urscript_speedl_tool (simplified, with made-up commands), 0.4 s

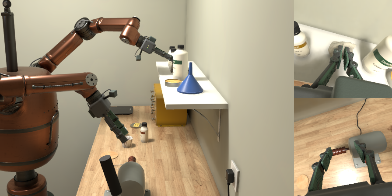R -102 537 1287, 57 82 1, 2 0 -100, 69. L 135 312 1758, 88 48 2, 2 0 -100, 6. Camera 811, 0 28 96, 100 1 0

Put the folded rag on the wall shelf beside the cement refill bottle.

right: speedl(in_tool([0.000, 0.000, 0.000, 0.00, 0.00, 0.00]), a=5)
right: rq_move(128)
left: speedl(in_tool([-0.054, 0.040, -0.012, 0.00, 0.00, 0.00]), a=5)
left: rq_move(247)
